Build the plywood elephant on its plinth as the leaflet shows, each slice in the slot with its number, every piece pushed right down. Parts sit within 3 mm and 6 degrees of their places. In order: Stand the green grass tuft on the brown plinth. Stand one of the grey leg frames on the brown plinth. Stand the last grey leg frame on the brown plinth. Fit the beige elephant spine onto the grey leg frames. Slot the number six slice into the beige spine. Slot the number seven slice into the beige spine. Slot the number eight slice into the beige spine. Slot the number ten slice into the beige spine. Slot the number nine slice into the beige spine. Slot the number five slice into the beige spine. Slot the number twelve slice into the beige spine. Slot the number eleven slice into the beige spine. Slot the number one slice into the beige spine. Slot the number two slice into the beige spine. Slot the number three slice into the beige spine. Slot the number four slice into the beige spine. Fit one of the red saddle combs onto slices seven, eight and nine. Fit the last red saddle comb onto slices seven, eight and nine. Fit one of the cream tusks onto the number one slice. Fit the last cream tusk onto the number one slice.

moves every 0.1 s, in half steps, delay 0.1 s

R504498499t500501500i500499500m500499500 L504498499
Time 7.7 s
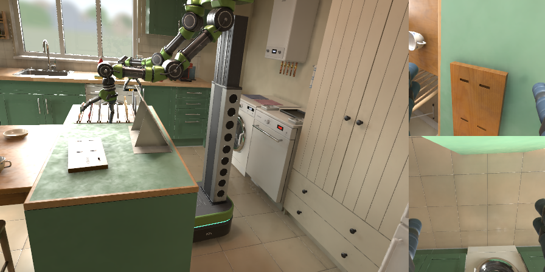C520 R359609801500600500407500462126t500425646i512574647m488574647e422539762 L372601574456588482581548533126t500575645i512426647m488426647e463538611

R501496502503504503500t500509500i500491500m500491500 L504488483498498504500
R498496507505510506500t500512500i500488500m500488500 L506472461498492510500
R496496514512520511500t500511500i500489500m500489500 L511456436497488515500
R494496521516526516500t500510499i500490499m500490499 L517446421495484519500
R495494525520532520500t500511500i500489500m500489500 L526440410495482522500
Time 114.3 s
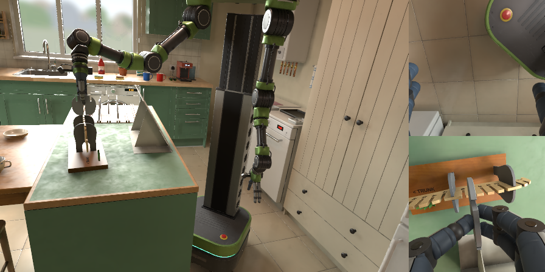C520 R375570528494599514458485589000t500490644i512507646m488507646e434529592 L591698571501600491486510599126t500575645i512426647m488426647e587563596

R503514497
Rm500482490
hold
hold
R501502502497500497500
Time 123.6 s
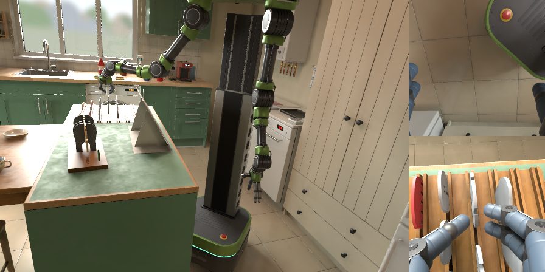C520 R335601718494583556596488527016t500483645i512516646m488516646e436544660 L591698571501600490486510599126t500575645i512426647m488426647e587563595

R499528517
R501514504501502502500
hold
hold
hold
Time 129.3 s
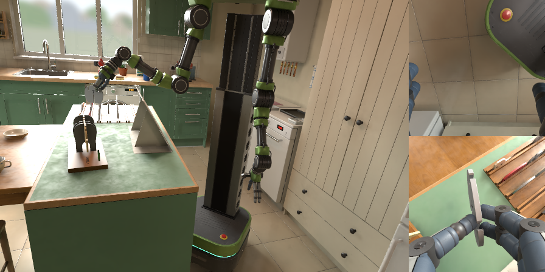C520 R365571595446582520518488598000t500493644i512510646m488510646e469561631 L591698571501600491486510599126t500575645i512426647m488426647e587563595

R537482370498464501500
R535482371498464501500
R534480370497464500500
R534482370499464498500
R536480368499464498500
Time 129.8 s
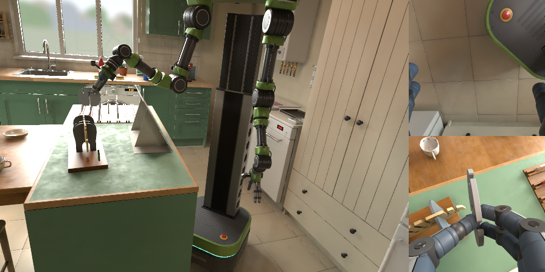C520 R371568566443582505492488599000t500493644i512510646m488510646e466559624 L591698571501600491486510599126t500575645i512426647m488426647e587563596

R534482370500464500500
R534484372500466500500
R530496386498470501500
R527512407497474500500
R518530438497482500500
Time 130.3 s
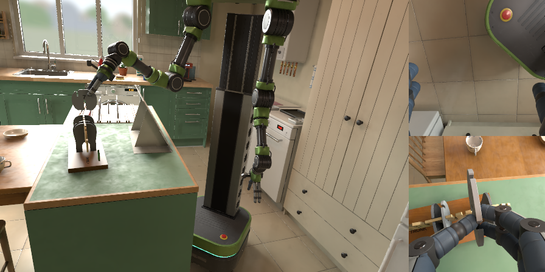C520 R378567540443582492469488594000t500493644i512510646m488509646e461555614 L591698571501600491486510599126t500575645i512426647m488426647e587563596

R512538464
R505530488500494500500
R503516497500498500500
hold
hold
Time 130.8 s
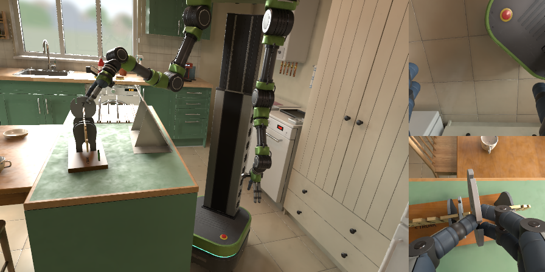C520 R379572535444582489464488593000t500493644i512510646m488509646e462555613 L591698571501600491486510599126t500575645i512426647m488426647e587563596

hold
R503502500
R503506497500500503500
R504514499t500519490i500481490m500481490
R503518500
hold
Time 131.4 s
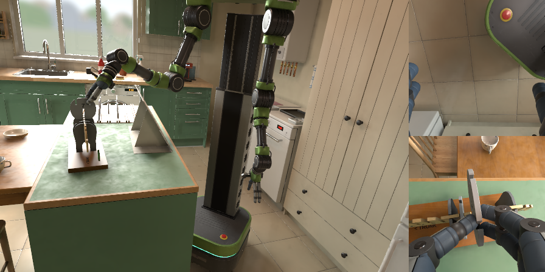C520 R379574534443581489464488593000t500493644i512509646m488509646e463556614 L591698571501600491486510599126t500575645i512426647m488426647e587563596

R501506502
hold
hold
hold
R501510502
R501524502
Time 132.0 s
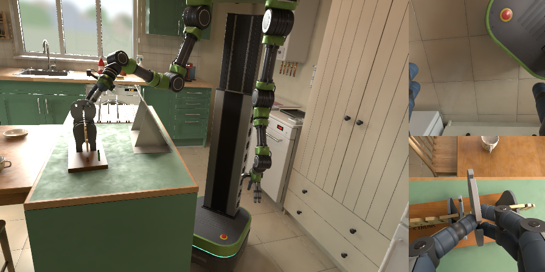C520 R379575534443581489465488593000t500492644i512509646m488509646e463556614 L591698571501600491486510599126t500575645i512426647m488426647e587563596

R501540502
R501548502500498500500
R503544503
R503536503
R501528502
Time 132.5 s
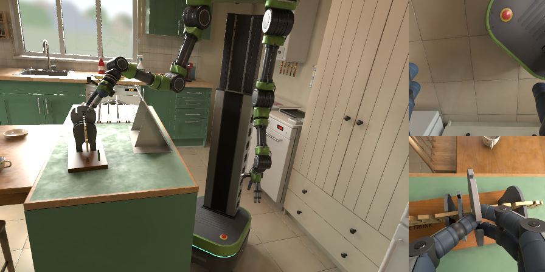C520 R379584534443581489464488592000t500492644i512509646m488509646e465557616 L591698571501600491486510599126t500575645i512426647m488426647e587563596

R501524502
R501526502500500500500
R501526502
R501520502
hold
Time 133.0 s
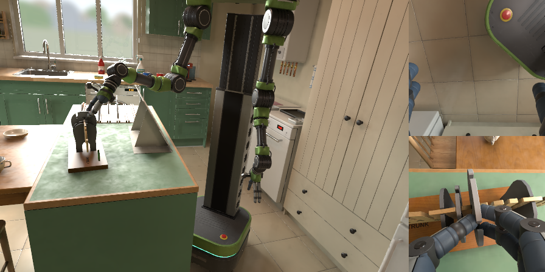C520 R379590534443582489464488592000t500492644i512509646m488509646e465557616 L591698571501600491486510599126t500575645i512426647m488426647e587563596

hold
hold
Rt500515493i500485493m500485493
R501500502t500505498i500495498m500495498
Rt500499500i500501500m500501500
Rt500498500i500502500m500502500
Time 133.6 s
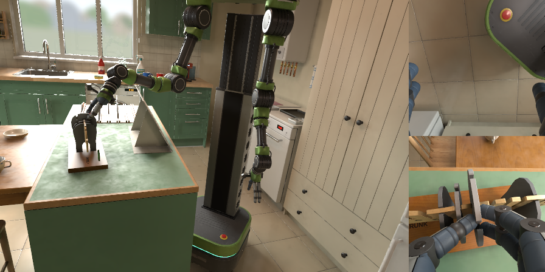C520 R379591534443582489464488592001t500491645i512510646m488510646e465557617 L591698571501600491486510599126t500575645i512426647m488426647e587563596

R503496503t500497500i500503500m500503500
R503494503t500496500i500504500m500504500
R503488503
R501484502t500496500i500502500m500502500
R501480502t500497500i500501500m500501500
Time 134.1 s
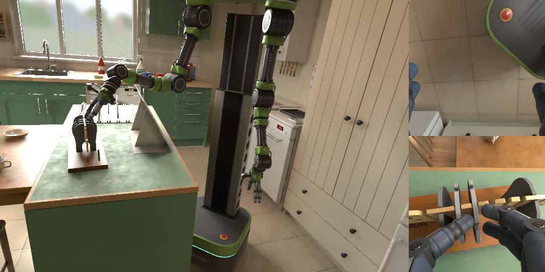C520 R379590535443582489464488592011t500487645i512515646m488514646e465557617 L591698571501600491486510599126t500575645i512426647m488426647e587563596

R500478500t500497500i500501500m500501500
R497476497
R495472491
R491472486
R489472483
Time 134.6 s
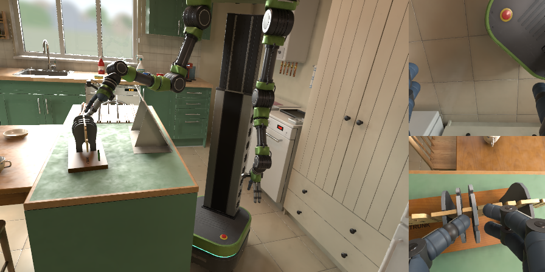C520 R378585534443582489464488592015t500483645i512516646m488515646e464556615 L591698571501600491486510599126t500575645i512426647m488426647e587563596

R486478483
R485480482
R485484479
R485490479
R489502483
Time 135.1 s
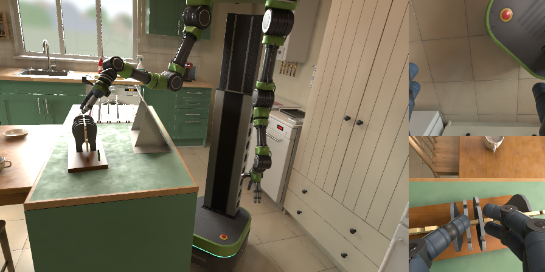C520 R375581529443582489464488592015t500483645i512516646m488515646e460554610 L591698571501600491486510599126t500575645i512426647m488426647e587563596

R494516492
R499526498
R501530502
R501530502
R501526502
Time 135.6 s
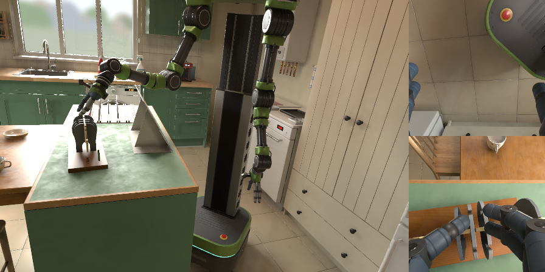C520 R374586528443582489464488592015t500483645i512516646m488515646e459553610 L591698571501600491486510599126t500575645i512426647m488426647e587563596

R501520502
R501514502
R501508502
hold
hold
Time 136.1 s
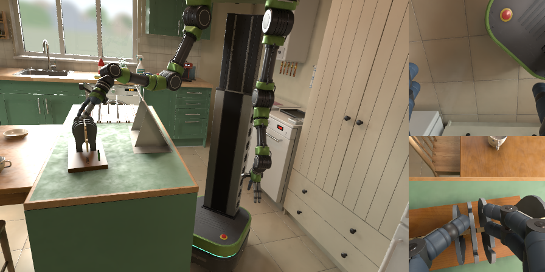C520 R373589527443582489464488592015t500483645i512516646m488515646e460554610 L591698571501600491486510599126t500575645i512426647m488426647e587563596

R502476506m500501501
R502456512500502500500
R499442533500510497500
R498450559502520496500
R498472591502532493500
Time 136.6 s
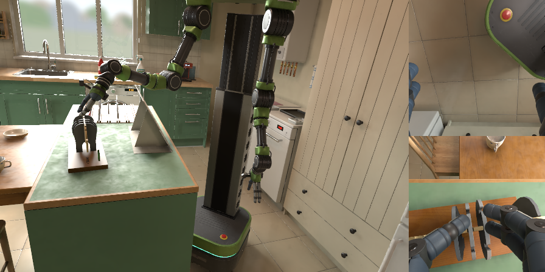C520 R373583530444582490466488593015t500483645i512516646m488516647e460554611 L591698571501600491486510599126t500575645i512426647m488426647e587563596

R496492613504540492500
R495506627502544490500
R494512633502546490500
R494514633501546489500
R494514633501546489500
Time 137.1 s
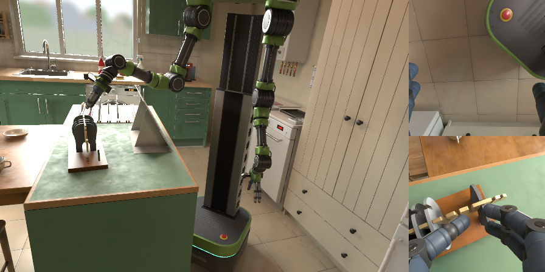C520 R372582555449586507494488599015t500483645i512516646m488516647e465558621 L591698571501600490486510599126t500575645i512426647m488426647e587563596

R494514633501546489500
R494514633499548490500
R493512634499548490500
R493512634499546490500
R494514636499546490500
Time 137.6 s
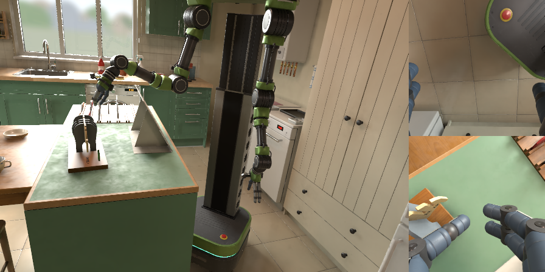C520 R371586583461590522526488596015t500483645i512516646m488516647e469560629 L591698571501600491486510599126t500575645i512426647m488426647e587563596

R494514636498546491500
R494514636495546491500
R494514636495546491500
R493514634495546491500
R494514636495546491500
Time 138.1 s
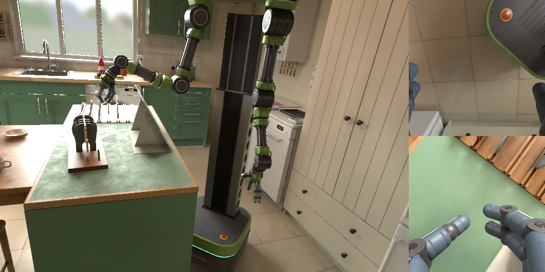C520 R370589612477593529556488582015t500483645i512516646m488516647e471561635 L591698571501600491486510599126t500575645i512426647m488426647e587563595

R494514636495546491500
R494514636494546492500
R494514636495546494500
R494514636493546495500
R494512636493546495500
